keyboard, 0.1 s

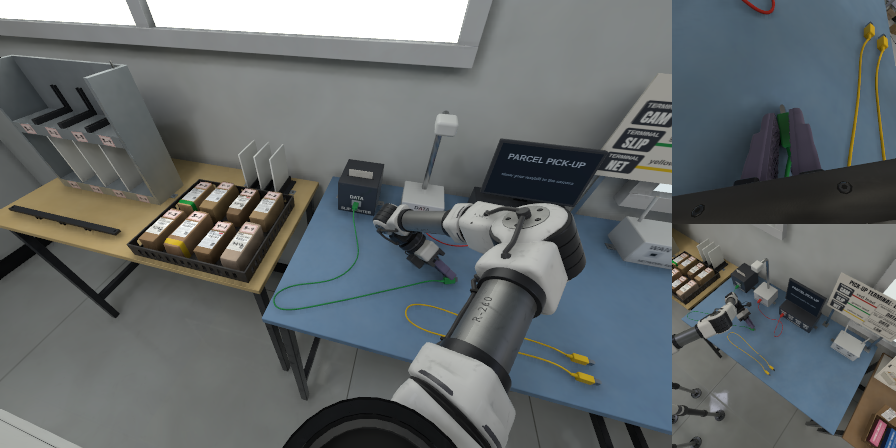R 303 602 433, 75 56 -36, 11 -64 -76, 11. Base. Camera 627, 0 69 72, 100 0 0

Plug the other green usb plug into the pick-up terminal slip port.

> z15
